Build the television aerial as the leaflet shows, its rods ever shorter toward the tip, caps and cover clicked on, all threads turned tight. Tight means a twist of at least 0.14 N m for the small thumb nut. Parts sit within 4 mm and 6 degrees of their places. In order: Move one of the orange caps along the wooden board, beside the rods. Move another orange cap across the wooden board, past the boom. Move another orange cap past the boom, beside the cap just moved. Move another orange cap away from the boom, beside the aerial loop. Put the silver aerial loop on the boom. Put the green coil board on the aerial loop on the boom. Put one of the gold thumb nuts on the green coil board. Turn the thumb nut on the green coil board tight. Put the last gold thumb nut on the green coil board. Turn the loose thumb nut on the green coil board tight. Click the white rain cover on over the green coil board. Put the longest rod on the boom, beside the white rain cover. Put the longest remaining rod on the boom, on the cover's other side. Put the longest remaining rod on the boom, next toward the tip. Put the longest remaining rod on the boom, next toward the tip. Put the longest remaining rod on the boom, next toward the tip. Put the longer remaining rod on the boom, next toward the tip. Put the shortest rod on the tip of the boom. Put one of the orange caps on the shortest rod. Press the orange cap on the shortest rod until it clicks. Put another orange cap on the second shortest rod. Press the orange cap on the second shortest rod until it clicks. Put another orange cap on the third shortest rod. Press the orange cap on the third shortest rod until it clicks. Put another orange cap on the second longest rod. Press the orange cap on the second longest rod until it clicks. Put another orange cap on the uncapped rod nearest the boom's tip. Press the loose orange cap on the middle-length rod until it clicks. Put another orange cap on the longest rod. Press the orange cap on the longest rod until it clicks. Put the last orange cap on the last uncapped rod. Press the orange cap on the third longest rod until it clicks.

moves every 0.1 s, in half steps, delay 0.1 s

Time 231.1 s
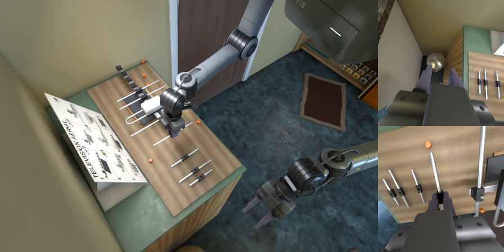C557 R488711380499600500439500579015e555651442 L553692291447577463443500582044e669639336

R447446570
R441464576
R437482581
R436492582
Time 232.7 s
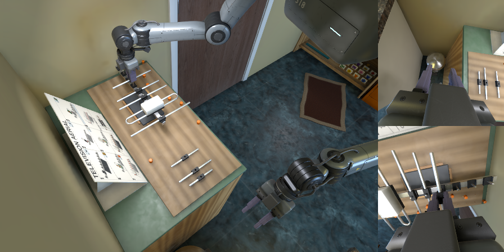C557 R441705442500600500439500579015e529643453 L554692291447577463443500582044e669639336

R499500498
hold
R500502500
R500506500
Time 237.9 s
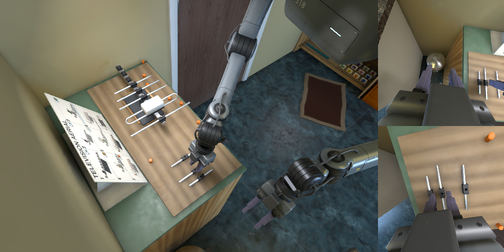C557 R514726346484598487439500579027e553649436 L553692291447577463443500582044e669639336

R498502501
R498512501
R497526499
R499536498
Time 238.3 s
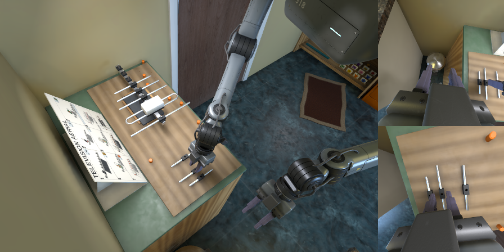C557 R513729346484598487439500579027e553649435 L553692291447577463443500582044e669639336

R500542500
R500536500
R500526500
R500514500
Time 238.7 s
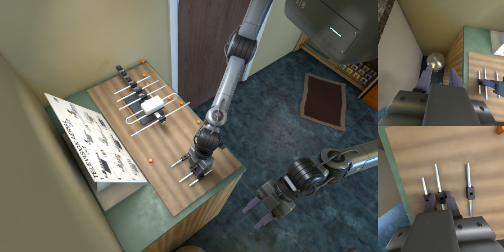C557 R513736346484598487439500579027e552648431 L553692291447577463443500582044e669639336

R500504500500502500500
R500500500
R500500500500500500473
hold
R500502500
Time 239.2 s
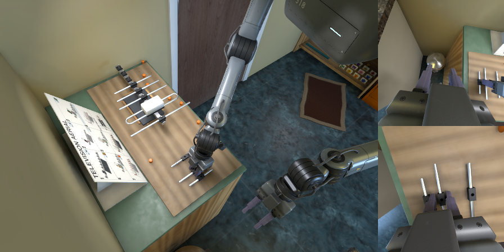C557 R513737346484598487439500579027e552648431 L553692291447577463443500582044e669639336

hold
hold
hold
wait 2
R500484500
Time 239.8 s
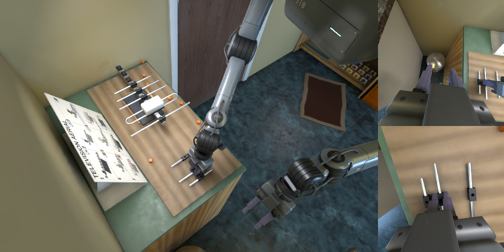C557 R513737346484598487439500579015e552648431 L553692291447577463443500582044e669639336

R498464501
R494438509
R486418518
R473414536
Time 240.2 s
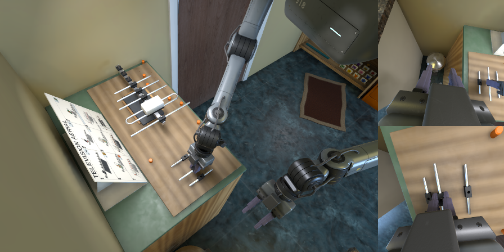C557 R512727347484598487439500579015e553649437 L553692291447577463443500582044e669639336

R462422552
R451438566
R444450572
R438464578
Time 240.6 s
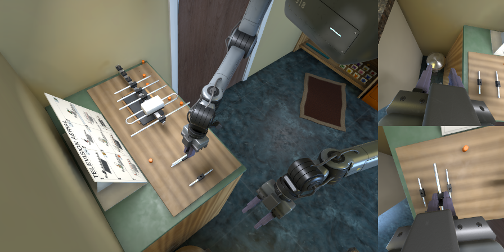C557 R503711359484598487439500579015e556651447 L553692291447577463443500582044e669639336

R437474581
R436480582
R437482581
R437482581
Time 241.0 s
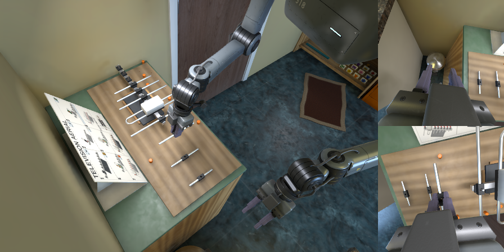C557 R489705377484598487439500579015e560652450 L553692291447577463443500582044e669639336

R437480581
R436480582
R435480581
R437482581
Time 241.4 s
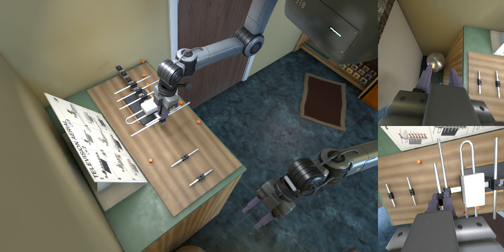C557 R475701396484598487439500579015e561652447 L553692291447577463443500582044e669639336

R437482581
R436480582
R436480582
R437480581
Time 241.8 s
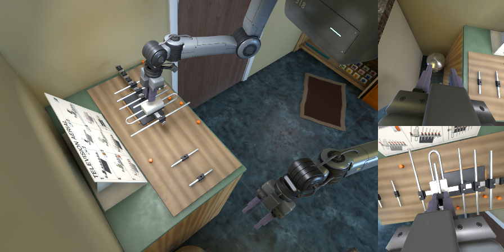C557 R461697414484598487439500579015e555651443 L553692291447577463443500582044e669639336

R437480581
R436484582
R436488582
R437496584
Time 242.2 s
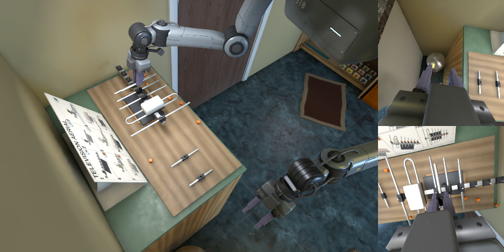C557 R447693432484598487439500579015e542648444 L553692291447577463443500582044e669639336

R439510580
R448536568
R461554550
R480554529
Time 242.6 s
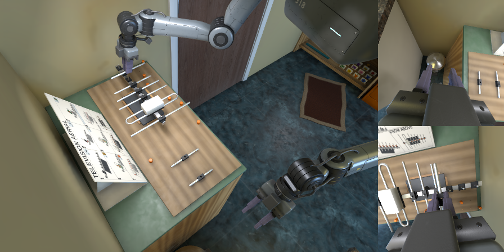C557 R435698448484598487439501579015e531643452 L553692291447577463443500582044e669639336

R492540510
R500522500
hold
hold
